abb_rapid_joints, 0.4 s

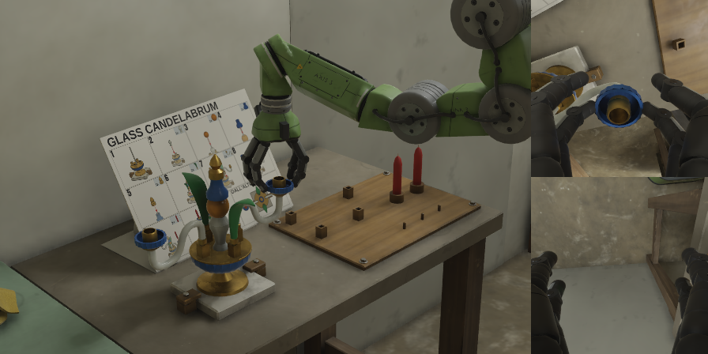R joints 36 -24 78 60 64 -153 -59, 389 -424 975, 0 0 -100, 6 100 0, 126, tips 18 -74 147, 18 74 147, -18 74 147, -18 -74 147. L joints 14 -17 84 42 49 -136 106, 489 310 967, 0 4 -100, -35 -94 -4, 65, tips 19 41 147, 18 -40 147, -18 -33 148, -18 33 147. Torso joints 770. Base. Camera -709 1431 1692, 68 -62 -40, -68 -73 -3
T_ROB_R: MoveAbsJ [36.5,-23.7,78.2,60.0,64.3,-152.7,-59.0], vmax, fine, tool0;
T_ROB_R: g_MoveTo 126.1;
T_ROB_R: Set_thumb [18.4,-73.8,146.7];
T_ROB_R: Set_index [18.4,73.7,146.7];
T_ROB_R: Set_middle [-18.4,73.7,146.7];
T_ROB_R: Set_ring [-18.4,-73.7,146.7];
T_ROB_L: MoveAbsJ [14.4,-17.5,83.6,41.6,49.1,-136.0,105.8], vmax, fine, tool0;
T_ROB_L: g_MoveTo 65.4;
T_ROB_L: Set_thumb [18.8,40.9,146.9];
T_ROB_L: Set_index [18.4,-40.5,147.0];
T_ROB_L: Set_middle [-18.4,-33.3,147.6];
T_ROB_L: Set_ring [-18.4,32.9,147.2];
Set_torso [769.6];
Set_base [0.0,0.0,0.0];

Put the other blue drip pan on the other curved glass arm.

T_ROB_R: Set_index [18.4,73.6,146.7];
T_ROB_R: Set_middle [-18.4,73.6,146.7];
T_ROB_R: Set_ring [-18.4,-73.6,146.7];
T_ROB_L: MoveAbsJ [14.4,-17.4,83.1,42.1,49.4,-136.3,106.0], vmax, fine, tool0;
T_ROB_L: g_MoveTo 62.6;
T_ROB_L: Set_thumb [18.8,39.5,146.9];
T_ROB_L: Set_index [18.4,-38.6,147.0];
T_ROB_L: Set_middle [-18.4,-34.2,148.1];
T_ROB_L: Set_ring [-18.4,34.2,147.2];
Set_base [0.0,0.1,0.0];
